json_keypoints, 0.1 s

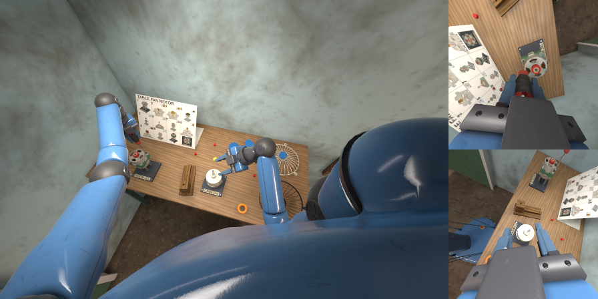R 392 -119 1126, 29 63 -72, 95 -9 30, 50. L 705 225 1100, 0 0 -100, -41 91 0, 31. Base. Camera 94 -24 1752, 50 -19 -84, -35 -94 0
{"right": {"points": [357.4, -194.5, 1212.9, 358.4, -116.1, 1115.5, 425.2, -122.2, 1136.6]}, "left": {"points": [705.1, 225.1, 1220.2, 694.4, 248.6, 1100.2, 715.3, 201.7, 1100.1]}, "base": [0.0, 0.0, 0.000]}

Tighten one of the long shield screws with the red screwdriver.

{"right": {"points": [358.1, -194.6, 1212.6, 359.0, -116.0, 1115.2, 425.9, -122.2, 1136.4]}, "left": {"points": [704.1, 224.5, 1220.8, 699.6, 233.6, 1100.8, 708.1, 215.5, 1100.8]}, "base": [-0.2, 0.0, 0.000]}
